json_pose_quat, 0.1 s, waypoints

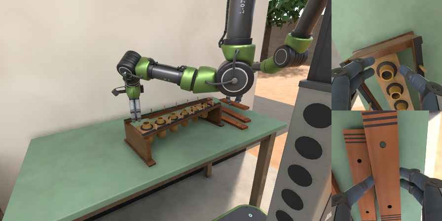R 504 -277 55, 0 0 -100, 1 -100 0, 40, tips 0 -29 144, 12 28 146, -12 28 146. L 381 439 172, 0 0 -100, 96 -27 0, 44, tips 0 31 146, 12 -30 147, -12 -30 147. Base. Camera -305 623 475, 84 -40 -38, -45 -89 -4
{"right": {"position": [0.504, -0.277, 0.055], "rotation": [0.002, 1.000, 0.003, 0.000], "gripper": 0.040, "thumb": [0.000, -0.029, 0.144], "index": [0.012, 0.028, 0.146], "middle": [-0.012, 0.028, 0.146]}, "left": {"position": [0.381, 0.439, 0.172], "rotation": [0.003, -0.796, -0.605, -0.001], "gripper": 0.044, "thumb": [0.000, 0.031, 0.146], "index": [0.012, -0.030, 0.147], "middle": [-0.012, -0.030, 0.147]}, "base": [0.000, 0.000, 0.000]}

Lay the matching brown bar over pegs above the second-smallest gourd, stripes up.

{"right": {"position": [0.483, -0.179, 0.118], "rotation": [-0.001, 1.000, -0.009, 0.001], "gripper": 0.026, "thumb": [0.000, -0.008, 0.138], "index": [0.012, 0.011, 0.141], "middle": [-0.012, 0.012, 0.142]}, "left": {"position": [0.382, 0.440, 0.172], "rotation": [0.001, -0.797, -0.604, 0.003]}}
